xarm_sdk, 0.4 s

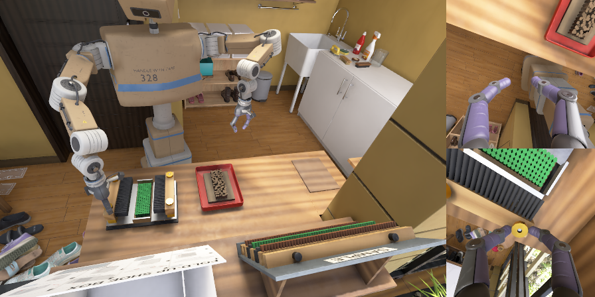R 510 -349 920, 0 0 -100, 99 16 0, 29, tips 0 -24 146, 0 22 146. L 343 303 986, 0 0 -100, 13 -99 0, 35, tips 0 27 146, 0 -25 146. Base. Camera 1104 -236 1689, -63 38 -68, 44 89 8
right.set_servo_cartesian([510.3, -349.2, 919.6, 180.0, 0.0, 99.4])
right.set_gripper_position(196)
right.move_thumb(0.0, -23.8, 145.6)
right.move_index(0.0, 21.9, 146.2)
left.set_servo_cartesian([343.1, 303.1, 986.4, -180.0, 0.3, 7.6])
left.set_gripper_position(239)
left.move_thumb(0.0, 26.5, 145.8)
left.move_index(0.0, -25.5, 146.3)
base.move(0.0, 0.0, 0.0)

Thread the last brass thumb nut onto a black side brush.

right.set_servo_cartesian([509.4, -348.8, 919.1, 180.1, 0.0, 153.2])
right.set_gripper_position(203)
right.move_thumb(0.0, -23.5, 145.5)
right.move_index(0.0, 23.4, 146.2)
left.set_servo_cartesian([343.1, 303.0, 986.4, -180.0, 0.3, 7.6])
left.set_gripper_position(240)
left.move_thumb(0.0, 26.1, 145.8)
left.move_index(0.0, -25.6, 146.3)
